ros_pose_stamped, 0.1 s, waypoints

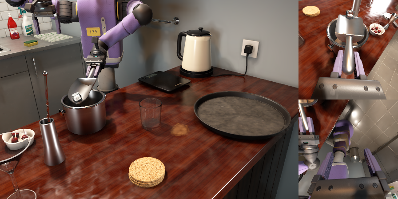R 341 -143 1262, 0 0 -100, 0 -100 0, 68. L 399 15 1100, 90 -10 -42, -11 -99 0, 21. Camera 1366 245 1466, -90 -1 -44, 0 100 -2
right_pose: {position: {x: 0.3414, y: -0.1435, z: 1.2616}, orientation: {x: 1.000, y: 0.000, z: -0.001, w: 0.000}}
right_gripper: {position: 0.0680}
left_pose: {position: {x: 0.3992, y: 0.0151, z: 1.1000}, orientation: {x: 0.842, y: -0.047, z: 0.537, w: 0.031}}
left_gripper: {position: 0.0214}

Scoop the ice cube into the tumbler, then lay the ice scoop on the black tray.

right_pose: {position: {x: 0.3414, y: -0.1435, z: 1.2614}, orientation: {x: 1.000, y: 0.000, z: -0.001, w: 0.001}}
left_pose: {position: {x: 0.3991, y: 0.0154, z: 1.1003}, orientation: {x: 0.841, y: -0.047, z: 0.538, w: 0.031}}
left_gripper: {position: 0.0002}
